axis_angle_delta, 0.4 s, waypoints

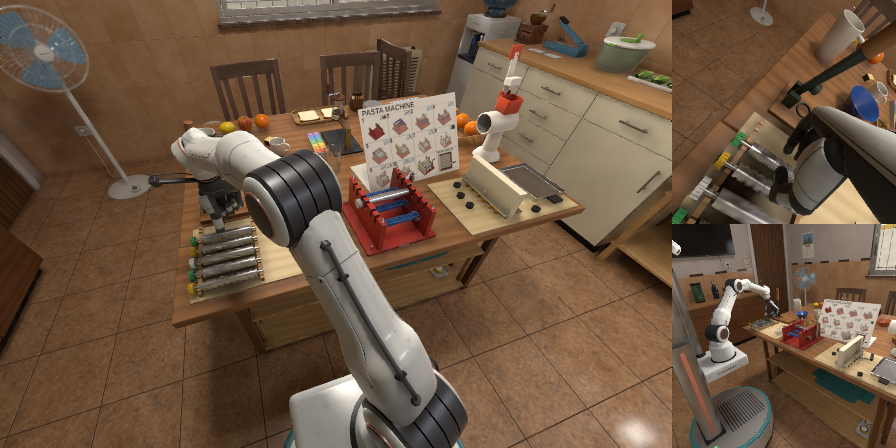R 683 289 49, -35 -1 -94, 94 2 -35, 13, tips 24 42 155, 24 91 157, 9 62 105, -14 57 93, -31 56 84. Base. Head -18 46. Camera 19 133 675, 66 -21 -72, -30 -95 0

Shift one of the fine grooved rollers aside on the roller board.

position: -0.8 0.3 -3.0; rotation: 0.29 -0.87 -0.40 0.2; gripper: 1.3; thumb: 0.0 0.0 0.0; index: 0.0 0.0 0.0; middle: 0.0 0.0 0.0; ring: 0.0 0.0 -0.1; little: 0.0 0.0 0.0
base: 0.0 0.0 0.0
head: 0.1 0.0
